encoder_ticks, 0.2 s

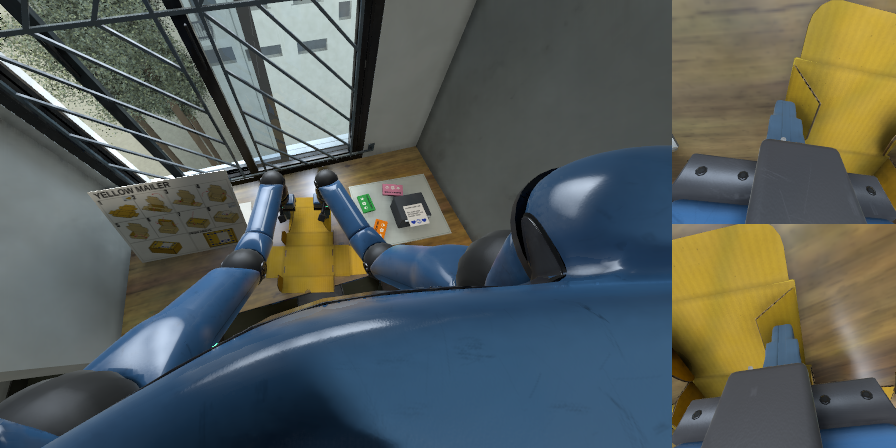R joints -10 17 74 2 -90 27, 539 -125 33, 1 3 -100, -28 -96 -3, 0. L joints -20 33 49 2 -82 3, 583 28 32, -1 -3 -100, -29 -96 3, 0. Torso joints 709. Base. Camera 92 -19 864, 42 -14 -90, -31 -95 0
1929,2247,2885,2066,1024,2355,0,1822,2419,2610,2065,1116,2082,0,709,0,0,2048

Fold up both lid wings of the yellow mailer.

1953,2223,2941,2051,982,2331,0,1846,2405,2659,2049,1080,2061,0,709,0,0,2048
